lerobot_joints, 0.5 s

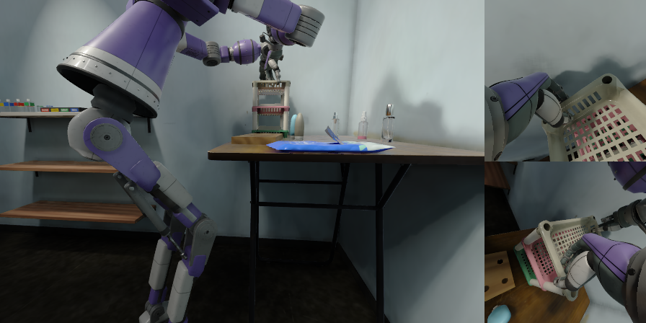R joints 99 24 -60 99 64 -86 -14, 545 -13 1006, 23 -26 -94, 31 93 -19, 23, tips 20 22 124, 23 67 125, 6 53 124, -10 42 56. L joints 113 20 -76 58 45 -96 77, 684 197 1000, -8 2 -100, -69 -72 4, 12, tips 15 -29 124, 23 -58 125, 6 -54 125, -10 -43 56. Torso joints 416. Base. Camera -239 -739 806, 62 77 -16, 78 -63 0
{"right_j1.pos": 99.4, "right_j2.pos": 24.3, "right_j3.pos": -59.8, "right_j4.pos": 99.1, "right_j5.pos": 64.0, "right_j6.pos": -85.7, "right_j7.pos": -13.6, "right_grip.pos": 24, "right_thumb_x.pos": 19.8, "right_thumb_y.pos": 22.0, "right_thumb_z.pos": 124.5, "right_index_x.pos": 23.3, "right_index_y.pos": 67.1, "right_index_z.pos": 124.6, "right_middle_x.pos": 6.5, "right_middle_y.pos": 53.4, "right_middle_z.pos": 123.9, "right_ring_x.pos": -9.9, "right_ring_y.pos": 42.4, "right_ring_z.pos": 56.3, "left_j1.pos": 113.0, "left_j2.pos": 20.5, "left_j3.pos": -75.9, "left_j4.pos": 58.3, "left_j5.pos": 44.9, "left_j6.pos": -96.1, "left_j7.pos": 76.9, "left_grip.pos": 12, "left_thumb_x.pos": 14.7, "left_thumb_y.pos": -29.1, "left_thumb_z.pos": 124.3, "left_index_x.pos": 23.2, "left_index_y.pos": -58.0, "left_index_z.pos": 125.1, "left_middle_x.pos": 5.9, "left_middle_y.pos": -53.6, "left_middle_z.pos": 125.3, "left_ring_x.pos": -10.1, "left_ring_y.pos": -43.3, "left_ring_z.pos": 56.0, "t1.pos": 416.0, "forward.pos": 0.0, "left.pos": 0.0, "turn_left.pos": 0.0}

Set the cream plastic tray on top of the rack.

{"right_j1.pos": 98.9, "right_j2.pos": 24.5, "right_j3.pos": -59.9, "right_j4.pos": 99.1, "right_j5.pos": 63.8, "right_j6.pos": -85.2, "right_j7.pos": -14.2, "right_grip.pos": 9, "right_thumb_x.pos": 16.0, "right_thumb_y.pos": 35.7, "right_thumb_z.pos": 121.3, "right_index_x.pos": 23.2, "right_index_y.pos": 62.5, "right_index_z.pos": 123.6, "right_middle_x.pos": 6.0, "right_middle_y.pos": 48.8, "right_middle_z.pos": 121.9, "right_ring_x.pos": -9.9, "right_ring_y.pos": 43.4, "right_ring_z.pos": 55.3, "left_j1.pos": 112.7, "left_j2.pos": 20.4, "left_j3.pos": -76.0, "left_j4.pos": 58.4, "left_j5.pos": 44.5, "left_j6.pos": -95.9, "left_j7.pos": 77.2, "left_grip.pos": 1, "left_thumb_x.pos": 15.5, "left_thumb_y.pos": -40.2, "left_thumb_z.pos": 121.2, "left_index_x.pos": 23.2, "left_index_y.pos": -54.1, "left_index_z.pos": 124.1, "left_middle_x.pos": 5.9, "left_middle_y.pos": -49.6, "left_middle_z.pos": 123.2, "left_ring_x.pos": -10.1, "left_ring_y.pos": -43.4, "left_ring_z.pos": 56.0, "t1.pos": 415.9, "forward.pos": 0.1, "left.pos": 0.0, "turn_left.pos": 0.0}
